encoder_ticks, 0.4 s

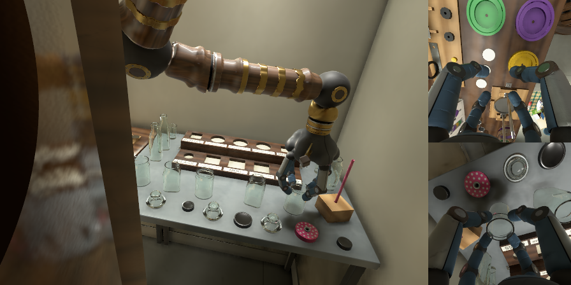R joints -44 52 117 113 -44 -85 -99, 450 -427 86, 0 0 -100, 95 31 0, 49, tips 0 -32 179, 35 0 179, 0 36 179, -34 0 179. L joints 72 59 -104 108 56 -88 85, 574 354 167, 0 0 -100, -71 -71 0, 59, tips 0 39 179, 40 0 179, 0 -39 179, -39 0 179. Torso joints 511. Base. Camera -99 -190 493, 88 3 -47, 7 -99 7
1544,2635,3381,3333,1546,1081,925,49,0,-32,179,35,0,179,0,36,179,-34,0,179,2872,2721,868,3276,2690,1048,3013,59,0,39,179,40,0,179,0,-39,179,-39,0,179,511,0,0,2048

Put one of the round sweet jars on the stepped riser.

1546,2672,3352,3339,1503,1077,992,32,0,-19,173,16,0,170,0,16,170,-16,0,170,2873,2721,867,3275,2690,1048,3012,59,0,39,179,40,0,179,0,-40,179,-40,0,179,511,0,0,2048
